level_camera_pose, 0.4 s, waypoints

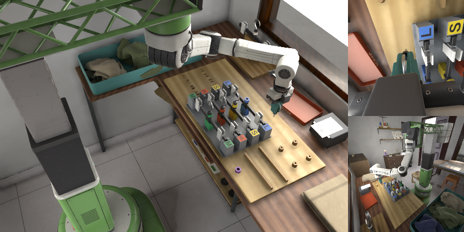R 416 1074 985, 2 100 -2, -89 1 -45, 8. Base. Camera 1223, -1 75 66, 100 2 0
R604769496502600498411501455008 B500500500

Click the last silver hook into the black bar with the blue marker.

R586763512500600499411500455000
